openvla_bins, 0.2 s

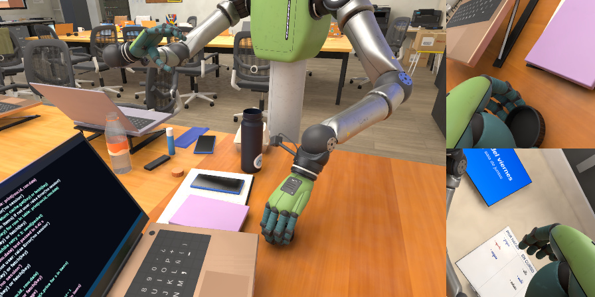R -141 -277 843, 77 54 -35, 46 -84 -29, 82, tips 15 -1 124, 21 95 125, 4 95 125, -13 96 121, -28 96 106. L 130 186 677, 3 90 44, 72 -32 61, 56, tips 15 -11 124, 21 -81 125, 4 -82 125, -12 -77 121, -27 -79 109. Camera 489, -2 -89 -45

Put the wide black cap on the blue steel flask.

128 128 128 128 128 128 217 128 128 128 128 128 128 128 128 128 128 128 128 128 128 128 128 128 128 128 128 128 108 128 127 128 127 131 128 128 130 128 128 129 128 128 129 128
